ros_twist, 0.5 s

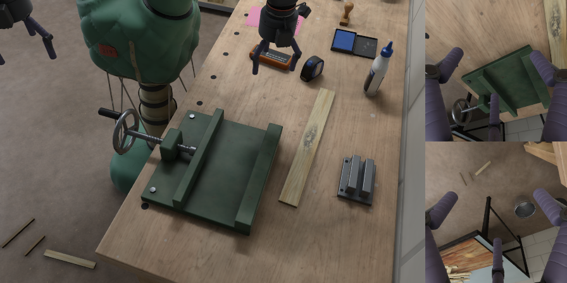R 549 63 301, 0 0 -100, 0 100 0, 102. L 272 519 180, 0 -1 -100, 3 100 -1, 93. Camera 996 627 785, -58 -21 -79, -34 94 0

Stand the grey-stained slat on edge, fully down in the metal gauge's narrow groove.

right_twist: {linear: {x: 0.000, y: 0.000, z: 0.000}, angular: {x: 0.00, y: 0.00, z: 0.00}}
right_gripper: {position: 0.102}
left_twist: {linear: {x: -0.093, y: 0.173, z: -0.116}, angular: {x: 0.00, y: -0.02, z: -0.05}}
left_gripper: {position: 0.088}
